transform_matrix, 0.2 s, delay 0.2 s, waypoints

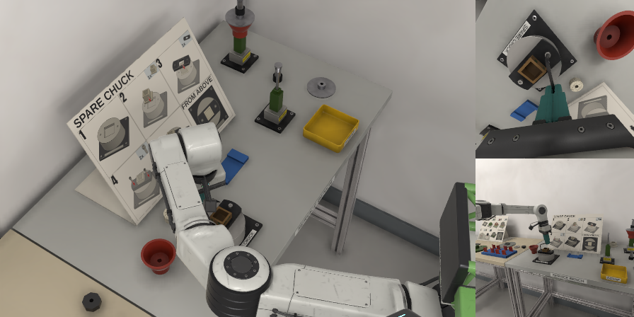R 842 -307 105, 8 -11 -99, 83 56 0, 4. Base. Camera 614 553 1320, 11 -63 -77, -99 -17 0
matrix: -0.560 0.825 0.076 0.842 0.818 0.565 -0.112 -0.307 -0.135 -0.001 -0.991 0.105; gripper: 0.004
base: 0.000 0.000 0.000

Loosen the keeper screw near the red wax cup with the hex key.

matrix: -0.574 0.815 0.076 0.836 0.808 0.579 -0.107 -0.318 -0.132 0.000 -0.991 0.121; gripper: 0.000
